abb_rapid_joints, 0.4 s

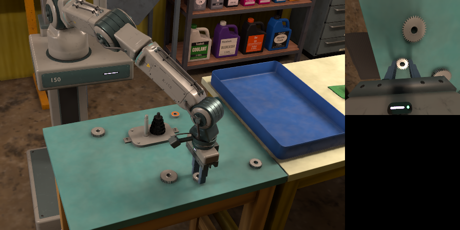R joints -12 73 29 49 -30 64 -59, 700 268 816, 0 1 -100, -100 -7 0, 32. Torso joints 534. Base. Camera 1510 -169 1676, -75 31 -58, 34 94 7
MoveAbsJ [-11.6,72.8,28.5,49.2,-30.2,63.7,-58.8], vmax, fine, tool0;
g_MoveTo 31.9;
Set_torso [533.9];
Set_base [0.0,0.0,0.0];

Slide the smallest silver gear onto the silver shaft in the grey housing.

MoveAbsJ [-11.5,72.3,28.5,49.5,-30.0,63.9,-58.8], vmax, fine, tool0;
g_MoveTo 0.0;
Set_base [-0.2,0.0,0.0];
